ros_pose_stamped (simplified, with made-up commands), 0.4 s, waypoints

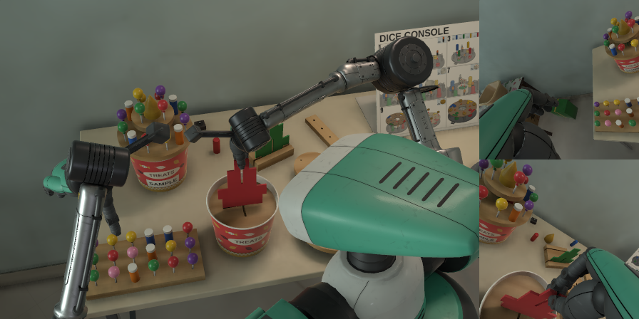R 457 -43 267, 0 -2 -100, 76 -65 1, 0, tips 15 38 124, 24 51 126, 6 54 125, -10 43 56, -22 42 51. L 422 299 436, 0 0 -100, -100 0 0, 96, tips 15 12 123, 21 -106 124, 4 -106 125, -13 -107 122, -28 -104 102. Base. Camera -137 486 1126, 51 -45 -73, -66 -75 0
right_pose: {position: {x: 0.4574, y: -0.0431, z: 0.2672}, orientation: {x: 0.909, y: 0.417, z: -0.003, w: 0.008}}
right_gripper: {position: 0.0000}
right_thumb: {thumb_x: 0.0150, thumb_y: 0.0384, thumb_z: 0.1244}
right_index: {index_x: 0.0243, index_y: 0.0511, index_z: 0.1259}
right_middle: {middle_x: 0.0062, middle_y: 0.0542, middle_z: 0.1252}
right_ring: {ring_x: -0.0101, ring_y: 0.0433, ring_z: 0.0557}
right_little: {little_x: -0.0218, little_y: 0.0418, little_z: 0.0512}
left_pose: {position: {x: 0.4225, y: 0.2994, z: 0.4362}, orientation: {x: 0.707, y: -0.707, z: 0.001, w: 0.001}}
left_gripper: {position: 0.0960}
left_thumb: {thumb_x: 0.0150, thumb_y: 0.0120, thumb_z: 0.1231}
left_index: {index_x: 0.0211, index_y: -0.1057, index_z: 0.1242}
left_middle: {middle_x: 0.0040, middle_y: -0.1062, middle_z: 0.1253}
left_ring: {ring_x: -0.0126, ring_y: -0.1069, ring_z: 0.1215}
left_little: {little_x: -0.0282, little_y: -0.1044, little_z: 0.1022}
base: {forward: 0.0000, left: 0.0000, turn_left: 0.000}

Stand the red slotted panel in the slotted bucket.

right_pose: {position: {x: 0.4576, y: -0.0430, z: 0.2668}, orientation: {x: 0.914, y: 0.406, z: -0.003, w: 0.008}}
right_thumb: {thumb_x: 0.0197, thumb_y: 0.0518, thumb_z: 0.1197}
right_index: {index_x: 0.0228, index_y: 0.0463, index_z: 0.1243}
right_middle: {middle_x: 0.0059, middle_y: 0.0507, middle_z: 0.1237}
right_ring: {ring_x: -0.0102, ring_y: 0.0436, ring_z: 0.0555}
right_little: {little_x: -0.0214, little_y: 0.0418, little_z: 0.0513}
left_pose: {position: {x: 0.4227, y: 0.2991, z: 0.4357}, orientation: {x: 0.707, y: -0.707, z: 0.000, w: 0.001}}
base: {forward: -0.0001, left: 0.0000, turn_left: 0.000}
